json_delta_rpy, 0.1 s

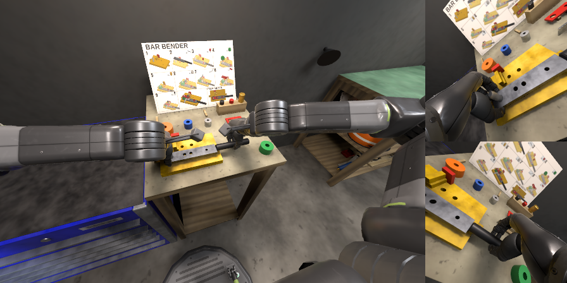R 449 -219 45, 2 0 -100, 100 0 2, 18, tips 15 29 124, 24 62 126, 6 63 125, -10 43 56, -22 41 51. L 451 18 43, 2 0 -100, -100 0 -2, 35, tips 15 -20 124, 21 -70 126, 4 -70 125, -12 -64 122, -28 -66 109. Base. Head -17 40. Camera 138 -27 434, 64 -22 -73, -29 -96 4

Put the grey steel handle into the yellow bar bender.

{"right": {"position": {"x": -0.5, "y": 0.0, "z": -2.2}, "grip": 0.04}, "left": {"position": {"x": 0.0, "y": 0.0, "z": -2.3}, "grip": 0.21}}
